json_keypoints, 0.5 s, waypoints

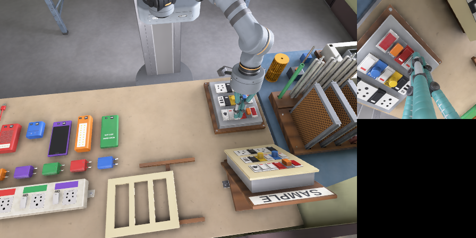R 689 244 64, 23 1 -97, 97 0 23, 2. Base. Camera 1081 -36 773, -49 7 -87, 13 99 1
{"arm": {"points": [661.6, 242.8, 181.1, 678.7, 243.8, 61.9, 699.8, 243.7, 66.9]}, "base": [0.0, 0.0, 0.000]}

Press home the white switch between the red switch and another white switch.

{"arm": {"points": [662.9, 222.8, 180.0, 679.5, 222.9, 60.8, 699.0, 222.8, 65.2]}, "base": [0.0, -0.1, 0.000]}
